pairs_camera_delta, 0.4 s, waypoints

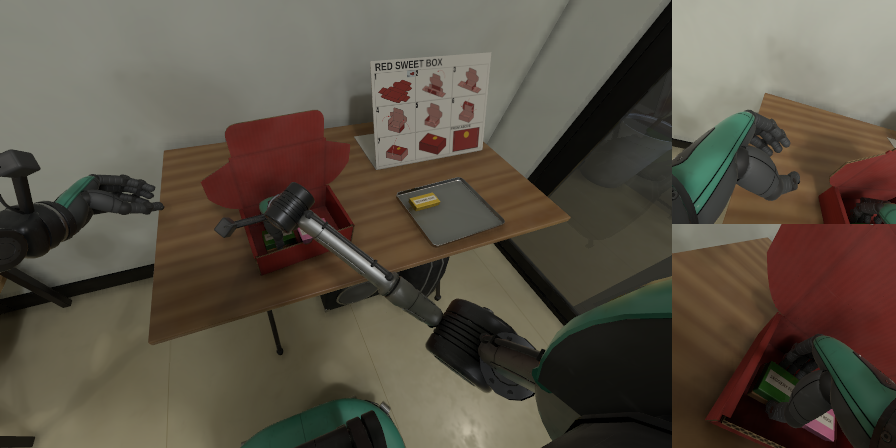R -141 25 621, -6 63 78, -41 -73 55, 43, tips 15 15 124, 20 73 126, 4 73 126, -12 73 122, -27 69 109. L -346 -49 495, 59 0 81, 65 60 -47, 36, tips 15 -21 124, 21 -72 125, 4 -72 125, -12 -73 122, -28 -75 109. Base. Head -20 41. Camera 1245, 6 -63 -77

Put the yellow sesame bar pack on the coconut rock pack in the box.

R: position x=+0 y=+0 z=+0 rotation rx=-0.1 ry=+0.0 rz=+0.0 grip=+22 thumb thumb_x=+0 thumb_y=-9 thumb_z=+0 index index_x=+0 index_y=+13 index_z=+0 middle middle_x=+0 middle_y=+13 middle_z=+0 ring ring_x=+0 ring_y=+15 ring_z=+0 little little_x=+0 little_y=+19 little_z=+0 | L: position x=+0 y=+0 z=+0 grip=+1 thumb thumb_x=+0 thumb_y=-1 thumb_z=+0 index index_x=+0 index_y=+0 index_z=+0 middle middle_x=+0 middle_y=+0 middle_z=+0 little little_x=+0 little_y=+0 little_z=+0 | base forward=+0 left=+0 turn_left=+0.0
